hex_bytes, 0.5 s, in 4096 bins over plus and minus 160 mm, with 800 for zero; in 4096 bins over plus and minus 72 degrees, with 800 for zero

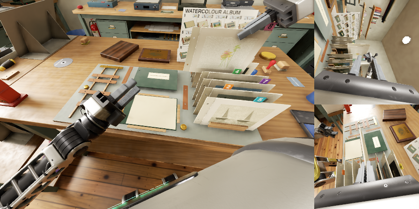R 267 140 391, -70 71 10, 14 0 99, 3. L -69 226 242, 68 -26 69, -9 -96 -27, 30. Base. Head -20 52. Camera 434, 0 79 62, 100 0 0

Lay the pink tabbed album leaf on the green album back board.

C1280778E800800800FFF800800800800800800BA8800800800800800
